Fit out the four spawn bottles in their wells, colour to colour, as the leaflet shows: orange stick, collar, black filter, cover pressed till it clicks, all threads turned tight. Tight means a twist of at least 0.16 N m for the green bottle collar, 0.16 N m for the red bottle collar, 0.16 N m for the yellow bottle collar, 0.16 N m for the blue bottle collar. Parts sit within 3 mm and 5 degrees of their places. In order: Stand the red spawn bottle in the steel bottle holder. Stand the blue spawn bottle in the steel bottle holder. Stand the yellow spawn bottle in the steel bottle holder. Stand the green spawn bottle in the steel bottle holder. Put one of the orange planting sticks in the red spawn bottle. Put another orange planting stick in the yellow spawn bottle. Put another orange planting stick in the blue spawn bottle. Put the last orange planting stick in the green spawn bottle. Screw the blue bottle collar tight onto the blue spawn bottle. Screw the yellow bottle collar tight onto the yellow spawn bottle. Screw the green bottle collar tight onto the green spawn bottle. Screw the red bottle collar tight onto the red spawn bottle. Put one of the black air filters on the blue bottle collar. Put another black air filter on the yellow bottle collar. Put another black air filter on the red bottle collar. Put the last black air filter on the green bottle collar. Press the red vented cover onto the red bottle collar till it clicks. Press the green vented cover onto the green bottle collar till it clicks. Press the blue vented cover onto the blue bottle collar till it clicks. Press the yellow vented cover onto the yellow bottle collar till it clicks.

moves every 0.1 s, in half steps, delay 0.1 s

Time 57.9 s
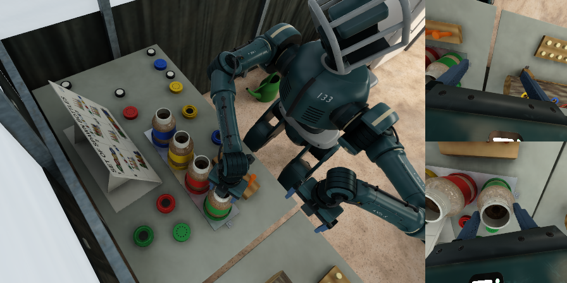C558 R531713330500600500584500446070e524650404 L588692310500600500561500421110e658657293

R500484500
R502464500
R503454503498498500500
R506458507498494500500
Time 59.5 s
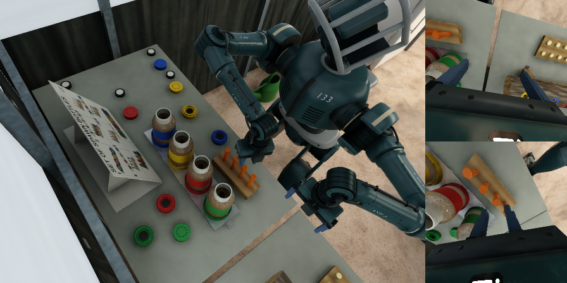C558 R552710358500600499598500522034e514641421 L588692310500600500561500421110e658657293

R500502500
R502520501
R503544503
R501552504
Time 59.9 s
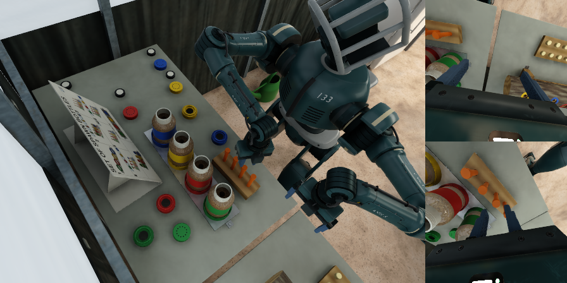C558 R552713358500600500598500521034e514641420 L588692310500600500561500421110e658657293

R500548500
R500530500
hold
R500500500
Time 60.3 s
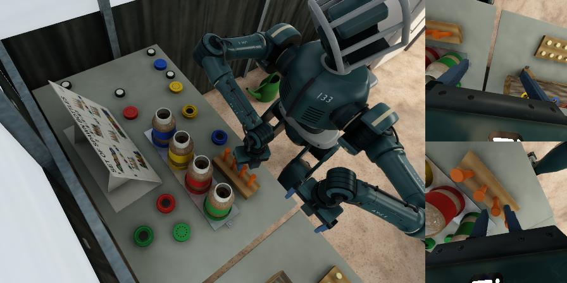C558 R552721359500600500598500521034e513647419 L588692310500600500561500421110e658657293

R500500500500500500482
hold
hold
hold
hold
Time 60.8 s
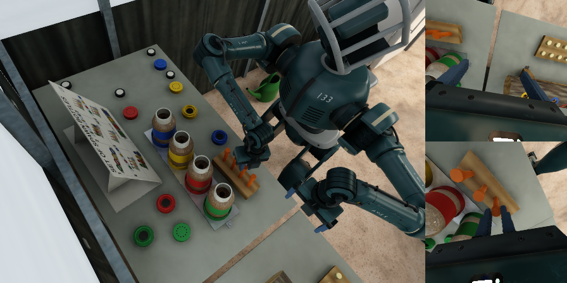C558 R552721359500600500598500521019e513647419 L588692310500600500561500421110e658657293

hold
R500476500
R498450499
R493426497e506462515
R489412498e507456519
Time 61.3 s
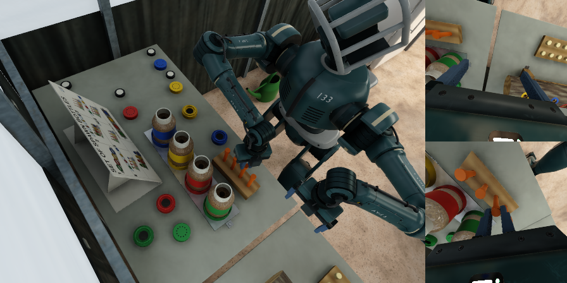C558 R552716358500600500598500521019e513644420 L588692310500600500561500421110e658657293

R472408496e504460524
R453414495
R439422494
R432428491
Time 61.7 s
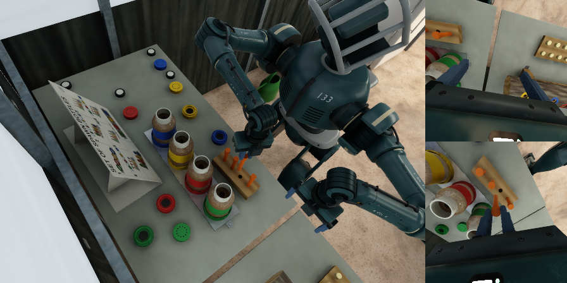C558 R547697358500600500598500521019e514636425 L588692310500600500561500421110e658657293

R426434491
R420442490
R413452490e501492506
R411464490e502494500
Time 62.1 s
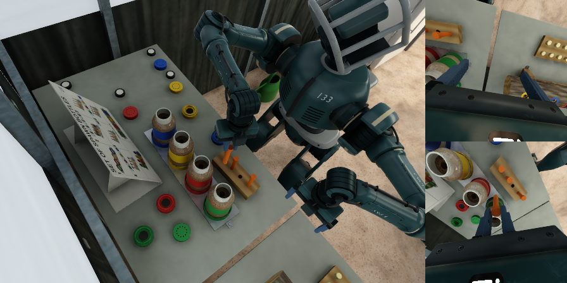C558 R531682356500600500598500521019e513634429 L588692310500600500561500421110e658657293

R424484491
R440502492
R466506496
hold
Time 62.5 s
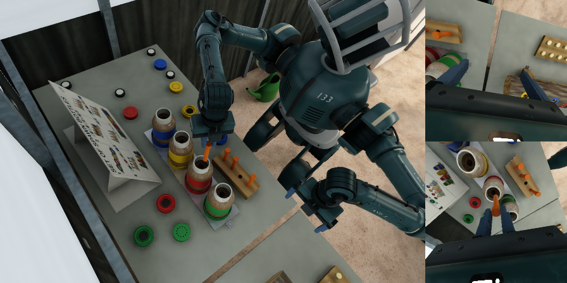C558 R513678355500600500598500521019e512635428 L588692310500600500561500421110e658657293

hold
hold
hold
R500500498
hold
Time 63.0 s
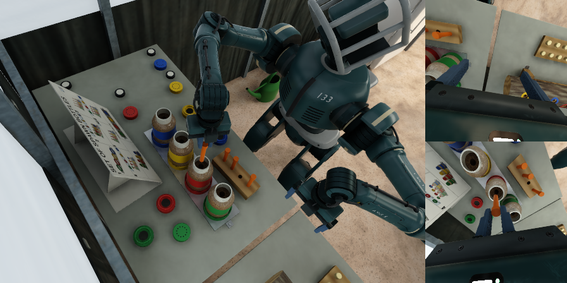C558 R513678355500600500598500521019e512635428 L588692310500600500561500421110e658657293

R500502500502500500500
R500502500
hold
hold
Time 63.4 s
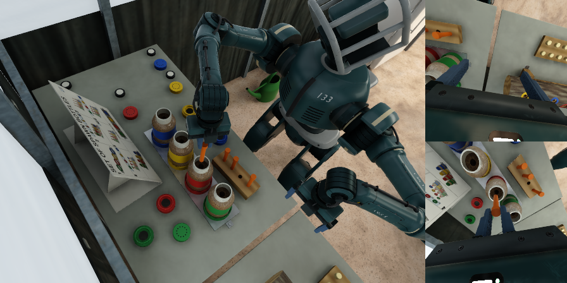C558 R513678354500600500598500521019e512635428 L588692310500600500561500421110e658657293

R502522501
R505546503
R502564501
R500568500e487524505
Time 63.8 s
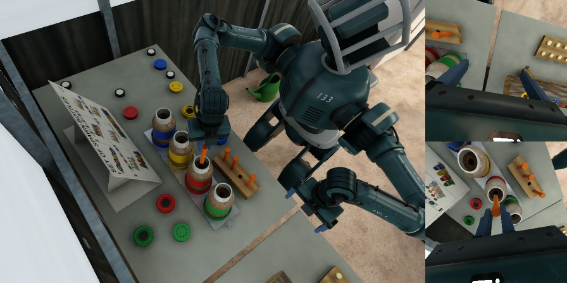C558 R513684355500600500598500521019e510639429 L588692310500600500561500421110e658657293

R500572502e489522505
R502570501
R502568500
R500560500498500500500
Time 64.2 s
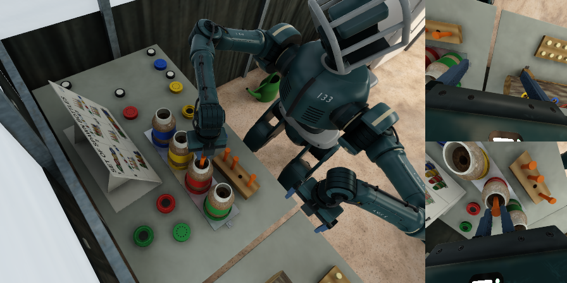C558 R513700355500600501598500521019e508645429 L588692310500600500561500421110e658657293

R500546500
R500532500
R500518500
hold
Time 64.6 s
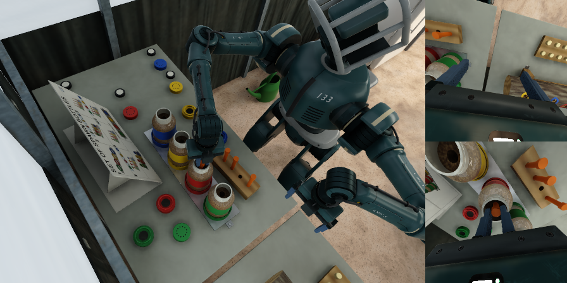C558 R513709355500600500598500521019e507649429 L588692310500600500561500421110e658657293

hold
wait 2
R500498500500500500504
hold
R500496500
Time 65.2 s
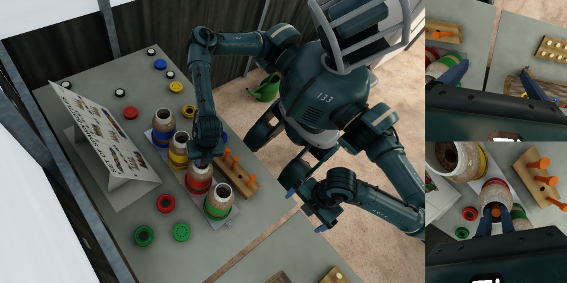C558 R513709355500600500598500521023e506649429 L588692310500600500561500421110e658657293

R500478500
R504462501
R523466509e506472507
R545482518500500500511
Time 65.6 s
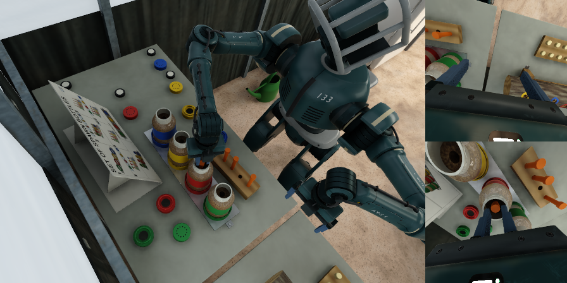C558 R513705355500600500598500521023e507647429 L588692310500600500561500421110e658657293

R569498529
R586508535
R593518537
R591524536e505490497
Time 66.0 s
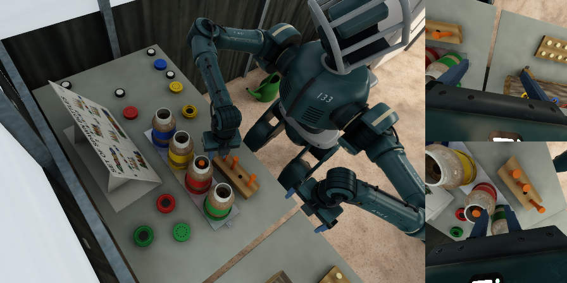C558 R527704360499600500598501521034e507643432 L588692310500600500561500421110e658657293

R575526530
R557522523
R530512513
R509504504
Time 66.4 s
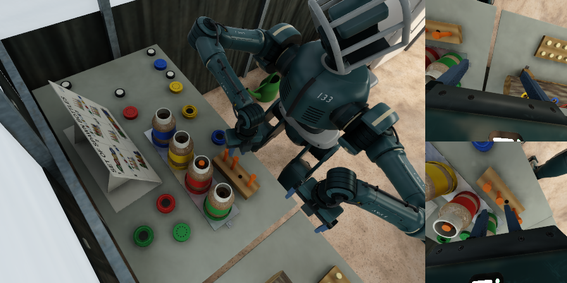C558 R544709367499600500598501521034e508642431 L588692310500600500561500421110e658657293

hold
R500500500
R500504500
R500524500
R500548498
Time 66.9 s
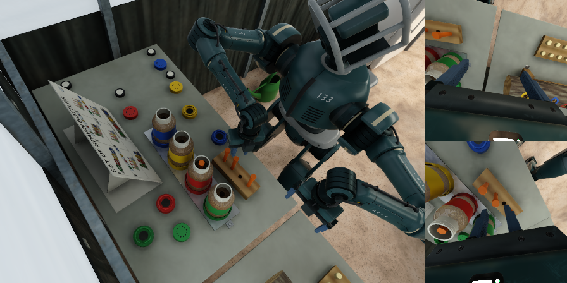C558 R545710367500600500598500521034e508642430 L588692310500600500561500421110e658657293

R500554498
R500546500e498516492
R500528500
hold
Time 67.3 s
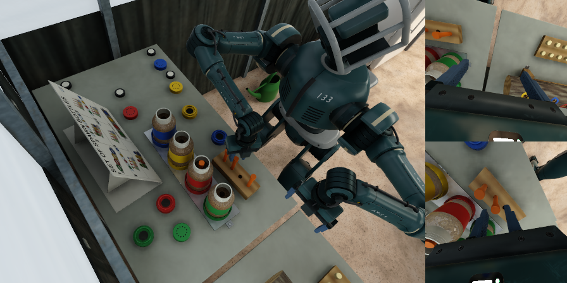C558 R545720367500600500598500521034e507647428 L588692310500600500561500421110e658657293

hold
R500500500500500500482
hold
hold
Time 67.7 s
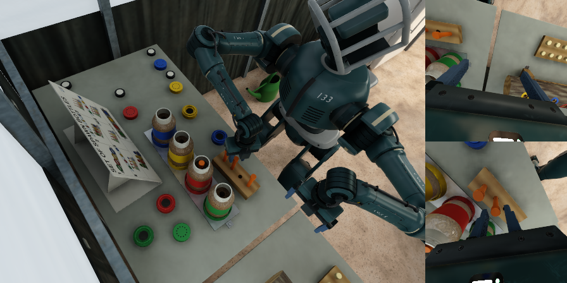C558 R545721367500600500598500521029e507647428 L588692310500600500561500421110e658657293

hold
hold
hold
R498474500
R498444500
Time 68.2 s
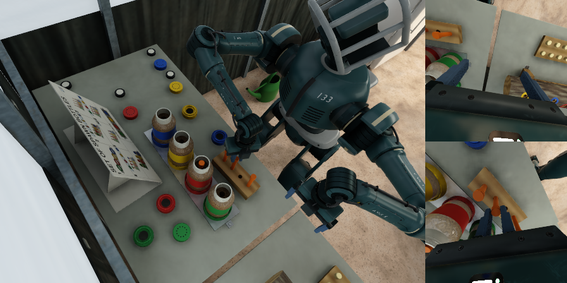C558 R545719367500600500598500521019e507646429 L588692310500600500561500421110e658657293

R498420500
R496406501
R486400501e509454522
R472402505e509456529
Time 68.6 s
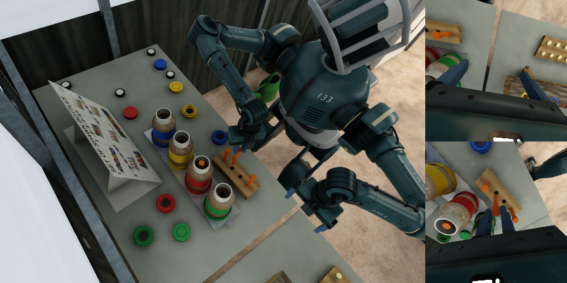C558 R544700367500600500598500521019e509638433 L588692310500600500561500421110e658657293

R451414510
R433428514
R416442518
R408456520
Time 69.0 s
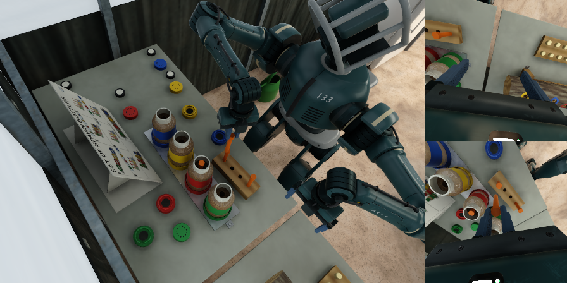C558 R533684370500600499598500521019e508634439 L588692310500600500561500421110e658657293

R404470521
R400478520e491504531
R398486520e492504529
R402490521
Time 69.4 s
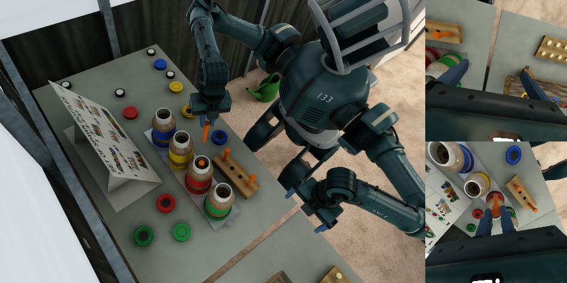C558 R509677375500600499598500521019e505635449 L588692310500600500561500421110e658657293

R418498517
R437504513
R465504508
R488502503
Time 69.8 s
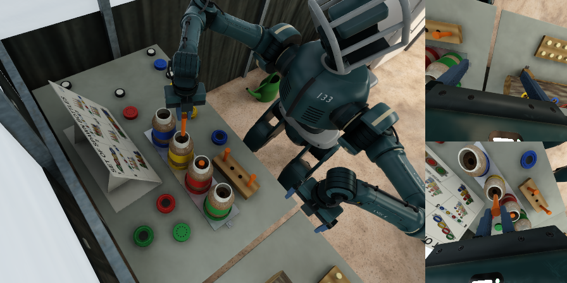C558 R495678378500600500598500521019e504638451 L588692310500600500561500421110e658657293

hold
hold
hold
R504522499
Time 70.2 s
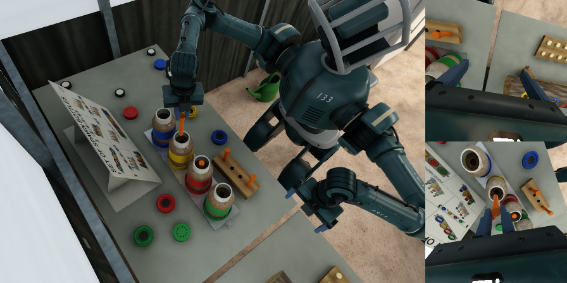C558 R495678378500600500598500521019e504638451 L588692310500600500561500421110e658657293

R506546499
R504562499e491520504
R500570500e491522504
R500572502
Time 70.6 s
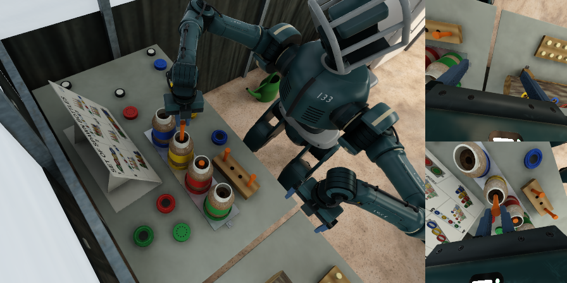C558 R495688378500600500598500521019e502641452 L588692310500600500561500421110e658657293

R502572501
R502566500
R500560500
R500546500
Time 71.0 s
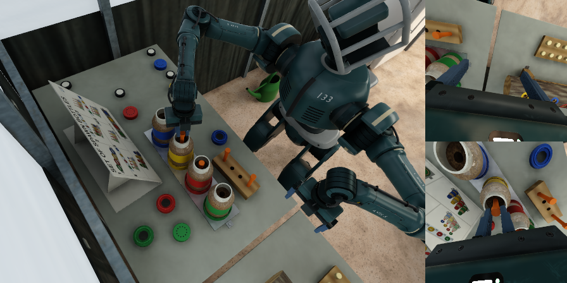C558 R495703378500600500598500521019e500648453 L588692310500600500561500421110e658657293

R500534500
R500518500
hold
hold
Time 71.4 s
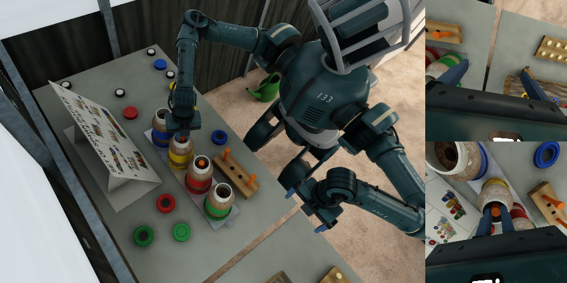C558 R495710378500600500598500521019e499651453 L588692310500600500561500421110e658657293

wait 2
R502500500500500500504
hold
R500488500e503486497
R500470500
R512462499
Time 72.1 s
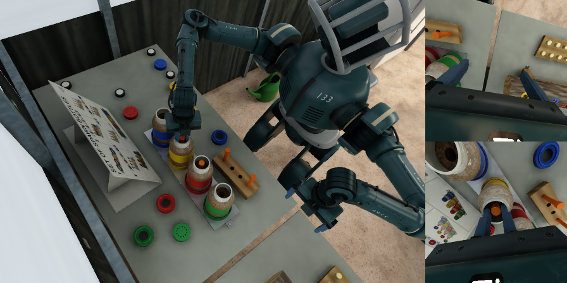C558 R495709378500600500598500521023e500650453 L588692310500600500561500421110e658657293

R533474498
R555490497502500500511
R579500496
R593506494500500500500
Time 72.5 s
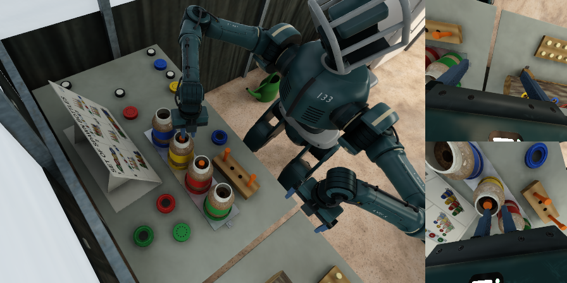C558 R504703378500600500598500521030e501647451 L588692310500600500561500421110e658657293

R596512496e506488482
R596518496e508488473
R595520494e508494465
R585520494e508498463
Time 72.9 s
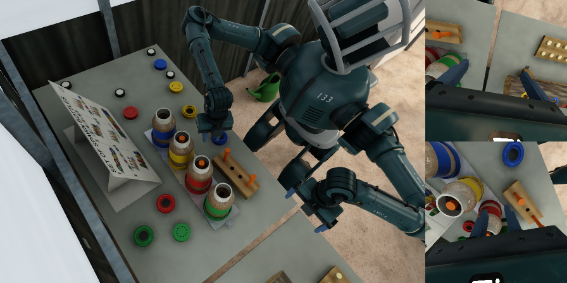C558 R523706376499600500598501521034e502645448 L588692310500600500561500421110e658657293

R569518496e509496467
R545512498
R518506500
hold
